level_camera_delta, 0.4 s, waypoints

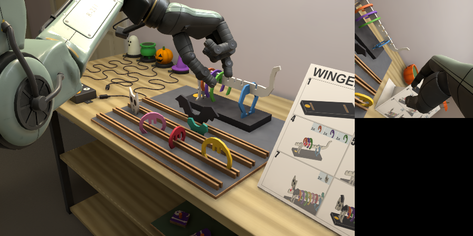R 83 228 663, 47 82 -33, 78 -21 58, 13, tips 19 33 149, 20 79 150, 8 53 89, -14 48 80. Base. Camera 464, 0 44 90, 100 1 0

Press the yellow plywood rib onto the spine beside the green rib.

R500594501500500500501t500500500i500501500m500500500r500500500 B500500500
